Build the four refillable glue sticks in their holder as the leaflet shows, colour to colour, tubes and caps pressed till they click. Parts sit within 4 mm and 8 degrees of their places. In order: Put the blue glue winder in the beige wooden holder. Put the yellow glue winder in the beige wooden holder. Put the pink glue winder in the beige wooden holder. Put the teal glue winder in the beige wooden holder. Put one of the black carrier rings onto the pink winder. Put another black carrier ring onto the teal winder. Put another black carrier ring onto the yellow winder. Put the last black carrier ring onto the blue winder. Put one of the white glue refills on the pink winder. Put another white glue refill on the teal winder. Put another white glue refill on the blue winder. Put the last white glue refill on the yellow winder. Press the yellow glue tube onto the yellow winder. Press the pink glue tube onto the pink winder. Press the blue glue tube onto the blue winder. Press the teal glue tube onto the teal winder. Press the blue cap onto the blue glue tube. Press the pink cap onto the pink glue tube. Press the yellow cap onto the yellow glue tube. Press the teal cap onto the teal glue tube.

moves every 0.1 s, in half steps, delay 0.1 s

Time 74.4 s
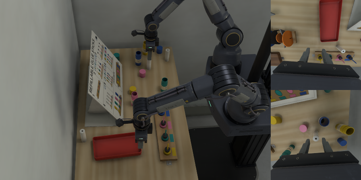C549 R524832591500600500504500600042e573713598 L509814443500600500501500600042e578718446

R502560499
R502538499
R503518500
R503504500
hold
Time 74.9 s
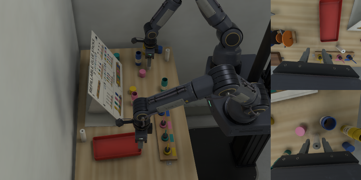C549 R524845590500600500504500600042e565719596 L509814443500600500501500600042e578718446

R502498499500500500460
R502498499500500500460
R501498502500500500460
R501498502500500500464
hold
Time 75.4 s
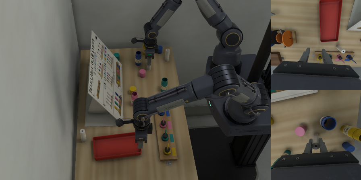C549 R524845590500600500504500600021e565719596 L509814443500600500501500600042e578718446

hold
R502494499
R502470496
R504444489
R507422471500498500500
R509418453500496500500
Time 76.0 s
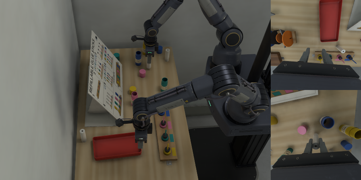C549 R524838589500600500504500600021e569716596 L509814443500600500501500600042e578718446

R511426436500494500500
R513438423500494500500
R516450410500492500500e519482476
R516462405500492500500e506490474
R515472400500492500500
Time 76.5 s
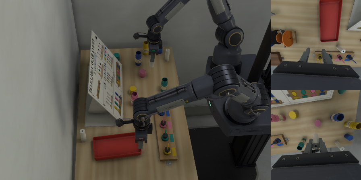C549 R527820571500600500499500600021e580707591 L509814442500600500501500600042e578718446

R515480400500492500500
R515484398500492500500
R517486399499492498500
R517488396499492498500
R515490400498492501500
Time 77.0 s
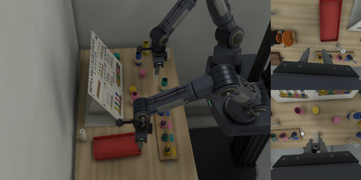C549 R531814543500600500491500600021e579706580 L509814442500600500501500600042e578718446

R518490401498492501500
R518490401500490500500
R517494396500490500500
R515498400498492501500
R516502402498492501500
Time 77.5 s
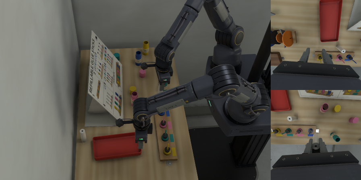C549 R535812514500600501483499599021e576709564 L509814442500600500501500600042e578718446

R515506406498492501500
R513512423500494500500
R510516447499496498500
R507516471
R504514489498498501500
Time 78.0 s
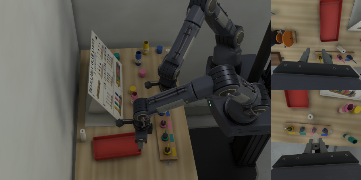C549 R538815492500600501477499597021e573715548 L509814442500600500501500600042e578718446

R502510496
R503506500
hold
R503500503
hold
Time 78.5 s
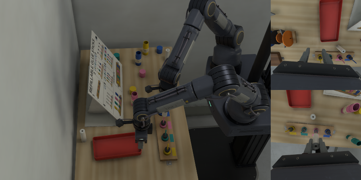C549 R538818490500600500476500597021e573716546 L509814442500600500501500600042e578718446

hold
hold
hold
R501498504
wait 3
R503510503
R501522502
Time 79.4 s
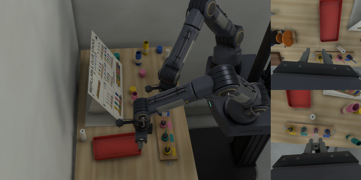C549 R538818490500600500476500597021e573716546 L509814442500600500501500600042e578718446

R501532502
R501536502
R503546503
R503550503
R501540502
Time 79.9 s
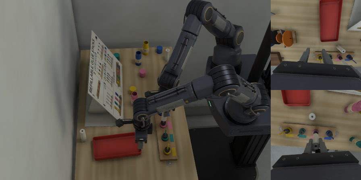C549 R538829490500600500476500597021e570720543 L509814442500600500501500600042e578718446

R501522502500500500520
R501510502
hold
hold
R503498503
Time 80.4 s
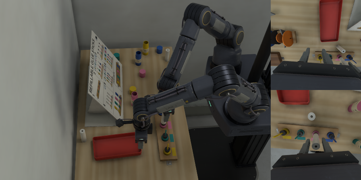C549 R538834490500600500476500597041e568723541 L509814442500600500501500600042e578718446

hold
R503494503 L502500506
R501470502 L508506528
R503442503 L516514552
R502418512498502501500 L519522575
R504412526 L523528588500498500500
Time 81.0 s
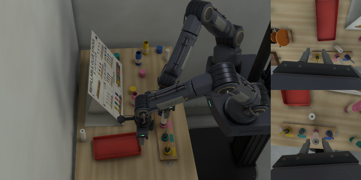C549 R538825490500600500476500597041e570720543 L511817450500600500501500600042e578717448

R507430554500506500500 L524530596e488500529
R511462580502508499500 L524530593
R512488597500510500500 L524534593
R512506600500510500500 L522532584
R512510600500510500500 L519528565
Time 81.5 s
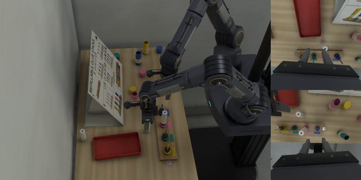C549 R540813509500600500483500599041e577709559 L517826475500600500500500600042e575716457

R512510603500510500500 L513526546
R513512605502510499500 L508520528
R512512600502510499500 L506516513
R513510602500512500500 L504508505
R513510602500512500500
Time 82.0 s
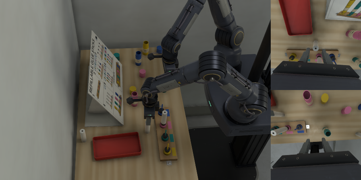C549 R543817537500600500493500600041e583704575 L519832484500600500500500600042e571718463

R512512600501510502500
R512512600503510500500
R513510599502510499500
R513510599500510500500
R513512602500510500500
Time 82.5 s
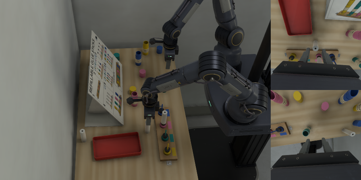C549 R546820565500600500503500600041e590702590 L519832484500600500500500600042e571718463

R512514597500510500500
R513516602503512500500
R512516600503510500500
R512520597500510500500
R511524593500510500500
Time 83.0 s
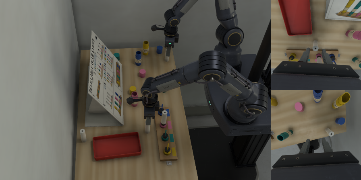C549 R549825593500600500512500599041e595703599 L519832484500600500500500600042e571718463

R508526574501508502500
R506524550501504502500
R506520526502502499500
R503514510502502499500
R501508504
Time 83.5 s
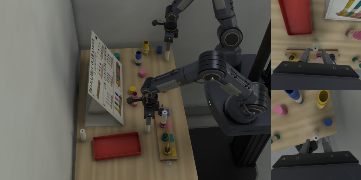C549 R550832608500600500518500598041e591706604 L519832484500600500500500600042e571718463

hold
hold
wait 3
R502498496 L500500497
hold
hold
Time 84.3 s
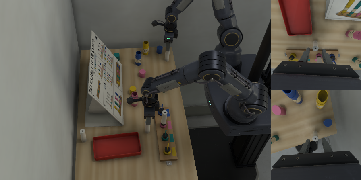C549 R550832608500600500518500598041e590706604 L519832484500600500500500600042e571718463

hold
L503532497
R502498499 L503564497
L500562497
L499538498
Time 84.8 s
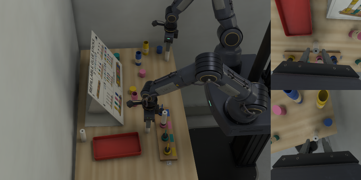C549 R550832608500600500518500598041e590706604 L519840484500600500500500600042e567722464

L502516499
hold
L503498500
L503498500500500500460
L502498499500500500460
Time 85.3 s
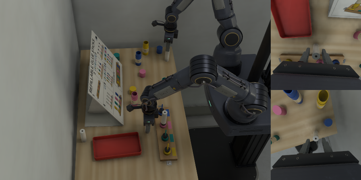C549 R550832608500600500518500598041e590706604 L519845483500600500500500600042e564725464

L500498500500500500460
hold
L503500500500500500463
hold
L503494497
L509472495
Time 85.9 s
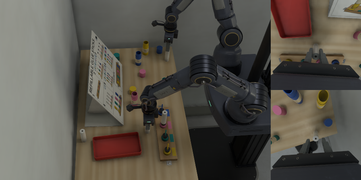C549 R550832608500600500518500598041e590706604 L519845484500600500500500600023e564725464

L518444490
L536424480
L550418473
L561420467
L562426465
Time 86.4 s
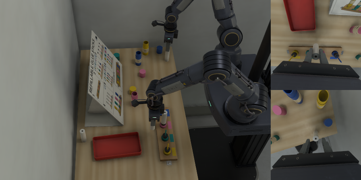C549 R550832608500600500518500598041e590706604 L526829480500600500500500600023e577714460

L557442468
L545464475
L530486483
L518500490
L509506495
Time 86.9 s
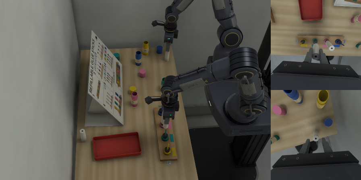C549 R550832608500600500518500598041e590706604 L539817472500600500500500600023e594705454

hold
L502502499
hold
hold
hold
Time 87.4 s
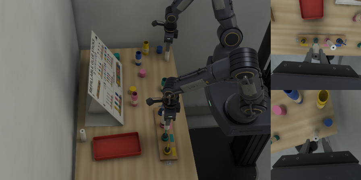C549 R550832608500600500518500598041e590706604 L539818472500600500500500600023e594706453

L502510499
L499524498
L499532498
R502504499 L502536499
R503532500 L503546500
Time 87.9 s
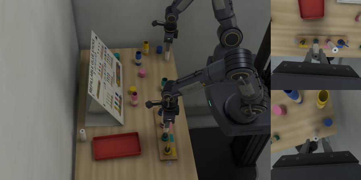C549 R550832608500600500518500598041e590706604 L539823471500600500500500600023e590707454

R503560500 L503552500
R502560499 L500540500
R502538499 L502522499
R504516499 L504508499
R504504499
